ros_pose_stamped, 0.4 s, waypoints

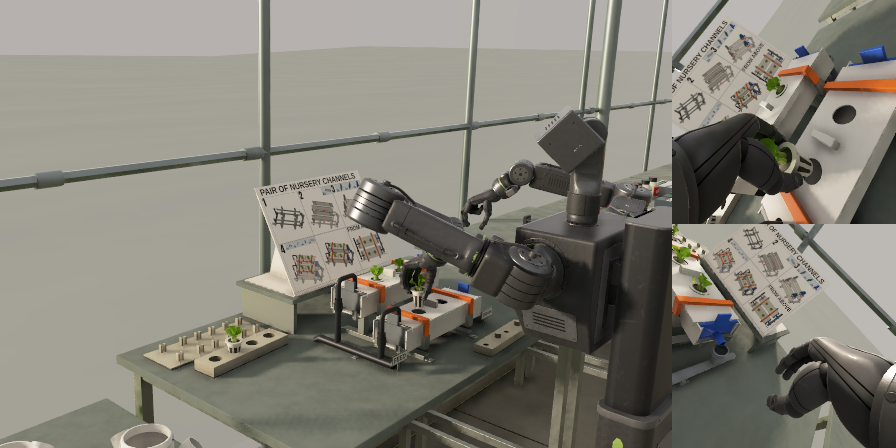R 523 -378 1055, 13 5 -99, 93 34 14, 27, tips 12 19 104, 20 59 106, 6 60 106, -8 34 56, -18 33 50. L 439 7 964, 10 5 -99, -94 33 -7, 31, tips 13 -16 105, 17 -60 106, 3 -59 105, -10 -53 102, -23 -56 92. Base. Camera -517 1382 1545, 65 -72 -24, -74 -67 2
right_pose: {position: {x: 0.5228, y: -0.3776, z: 1.0554}, orientation: {x: 0.570, y: 0.818, z: 0.057, w: 0.037}}
right_gripper: {position: 0.0273}
right_thumb: {thumb_x: 0.0122, thumb_y: 0.0195, thumb_z: 0.1044}
right_index: {index_x: 0.0202, index_y: 0.0590, index_z: 0.1056}
right_middle: {middle_x: 0.0060, middle_y: 0.0597, middle_z: 0.1058}
right_ring: {ring_x: -0.0082, ring_y: 0.0340, ring_z: 0.0556}
right_little: {little_x: -0.0176, little_y: 0.0330, little_z: 0.0498}
left_pose: {position: {x: 0.4386, y: 0.0071, z: 0.9639}, orientation: {x: -0.579, y: 0.813, z: -0.007, w: 0.055}}
left_gripper: {position: 0.0306}
left_thumb: {thumb_x: 0.0127, thumb_y: -0.0164, thumb_z: 0.1049}
left_index: {index_x: 0.0172, index_y: -0.0602, index_z: 0.1058}
left_middle: {middle_x: 0.0032, middle_y: -0.0589, middle_z: 0.1054}
left_ring: {ring_x: -0.0104, ring_y: -0.0532, ring_z: 0.1020}
left_little: {little_x: -0.0235, little_y: -0.0555, little_z: 0.0917}
base: {forward: 0.0000, left: 0.0000, turn_left: 0.000}

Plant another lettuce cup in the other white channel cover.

right_pose: {position: {x: 0.5230, y: -0.3776, z: 1.0553}, orientation: {x: 0.571, y: 0.818, z: 0.058, w: 0.037}}
right_gripper: {position: 0.0275}
right_thumb: {thumb_x: 0.0124, thumb_y: 0.0197, thumb_z: 0.1044}
right_index: {index_x: 0.0202, index_y: 0.0587, index_z: 0.1056}
right_middle: {middle_x: 0.0059, middle_y: 0.0590, middle_z: 0.1058}
right_ring: {ring_x: -0.0082, ring_y: 0.0340, ring_z: 0.0550}
right_little: {little_x: -0.0178, little_y: 0.0331, little_z: 0.0497}
left_pose: {position: {x: 0.4388, y: 0.0077, z: 0.9369}, orientation: {x: -0.576, y: 0.816, z: -0.007, w: 0.057}}
left_gripper: {position: 0.0284}
left_thumb: {thumb_x: 0.0128, thumb_y: -0.0177, thumb_z: 0.1048}
left_index: {index_x: 0.0171, index_y: -0.0586, index_z: 0.1056}
left_middle: {middle_x: 0.0032, middle_y: -0.0581, middle_z: 0.1052}
left_little: {little_x: -0.0234, little_y: -0.0561, little_z: 0.0917}
